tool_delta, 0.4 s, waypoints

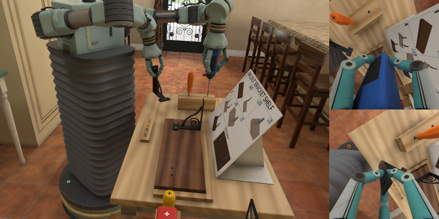R -28 406 1134, 21 98 5, 44 -5 -90, 2, tips 0 -8 144, 7 6 146, -8 6 146. L 212 315 972, 0 100 1, 100 0 -4, 39, tips 0 23 145, 28 -16 145, -23 -15 145. Base. Camera 589, 2 47 88, 100 -4 0

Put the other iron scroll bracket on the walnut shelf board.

R501499499500500500535t500525483i466478465m535479464 L502501499500500500486t502481491i455518471m538512477 B512475521
